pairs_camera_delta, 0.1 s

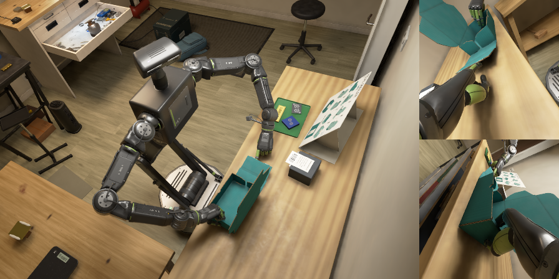R 50 363 1292, 59 63 51, 61 -76 22, 2, tips 10 30 123, 24 46 124, 7 49 126, -10 43 55, -22 41 50. L 272 79 1530, 8 65 75, 29 -74 61, 0, tips 28 -83 87, 27 -144 97, 5 -40 64, -10 -38 58, -21 -38 54. Base. Camera 2138, -11 -60 -79

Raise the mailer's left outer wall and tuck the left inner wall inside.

R: position x=+0 y=+8 z=+11 rotation rx=-0.2 ry=-1.3 rz=+0.4 grip=-2 thumb thumb_x=+9 thumb_y=+33 thumb_z=-15 index index_x=-7 index_y=-17 index_z=-10 middle middle_x=-4 middle_y=-21 middle_z=-14 ring ring_x=+0 ring_y=-1 ring_z=+1 little little_x=+0 little_y=+0 little_z=+0 | L: position x=-4 y=-3 z=-16 rotation rx=-4.3 ry=-0.9 rz=+1.3 thumb thumb_x=+1 thumb_y=+0 thumb_z=+1 index index_x=+0 index_y=+0 index_z=+0 middle middle_x=+0 middle_y=+0 middle_z=+0 ring ring_x=+0 ring_y=+0 ring_z=+0 little little_x=+1 little_y=+0 little_z=+0 | base forward=+0 left=+0 turn_left=+0.0
